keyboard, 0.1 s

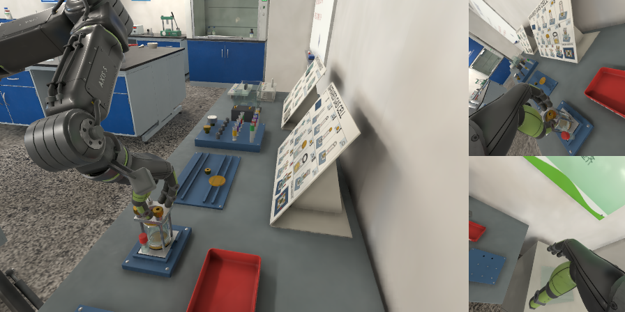R -298 44 40, 0 100 0, 90 0 -44, 96, tips 15 -12 123, 21 106 124, 4 106 125, -13 107 122, -28 104 102. L -141 327 400, -6 99 13, -53 8 -85, 25, tips 15 -27 124, 24 -67 125, 6 -67 125, -10 -40 66, -21 -39 59. Base. Camera 467, 1 48 88, 100 -1 0

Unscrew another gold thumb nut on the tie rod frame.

L> e12
